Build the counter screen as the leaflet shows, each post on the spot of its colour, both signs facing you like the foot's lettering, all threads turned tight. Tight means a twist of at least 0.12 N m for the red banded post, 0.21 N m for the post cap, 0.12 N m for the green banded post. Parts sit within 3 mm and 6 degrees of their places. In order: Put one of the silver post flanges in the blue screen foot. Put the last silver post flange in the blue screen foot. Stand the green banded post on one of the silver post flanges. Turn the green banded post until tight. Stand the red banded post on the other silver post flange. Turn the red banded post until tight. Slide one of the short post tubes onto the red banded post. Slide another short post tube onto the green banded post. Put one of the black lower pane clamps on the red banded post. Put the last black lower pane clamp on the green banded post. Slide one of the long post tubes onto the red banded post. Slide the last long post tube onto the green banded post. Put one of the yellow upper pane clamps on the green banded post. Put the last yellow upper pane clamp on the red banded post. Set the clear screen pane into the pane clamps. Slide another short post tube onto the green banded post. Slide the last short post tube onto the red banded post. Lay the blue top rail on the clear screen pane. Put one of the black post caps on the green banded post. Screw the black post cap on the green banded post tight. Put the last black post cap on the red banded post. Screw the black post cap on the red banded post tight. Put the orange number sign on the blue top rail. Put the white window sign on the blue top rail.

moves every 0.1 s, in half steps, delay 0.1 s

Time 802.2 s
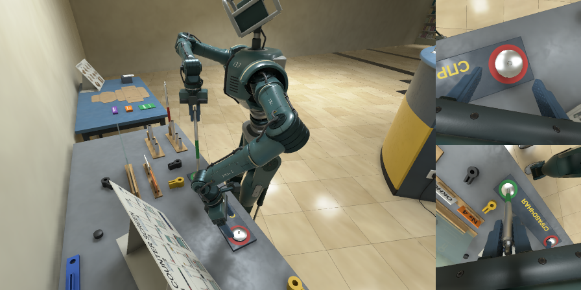C531 R477598467499600500600500491016e462531540 L511662383543590497494500400082e542563374

R496498500502610499500
R497498499502608499500e516470497
R498498501502608499500
R498498501502608499500
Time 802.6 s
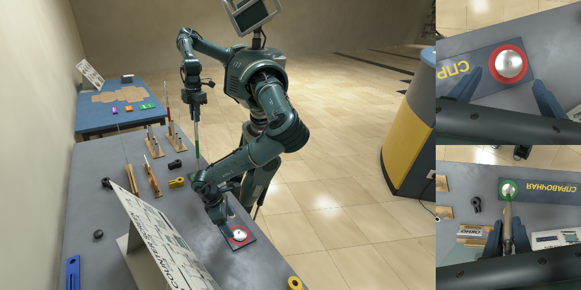C531 R477599467500600500563500422016e464525540 L511662383544590497494500400082e542563374

R498496501502610499500e520468495
R500496500502608499500
R500496500503608501500e526464490
R500496500503608501500
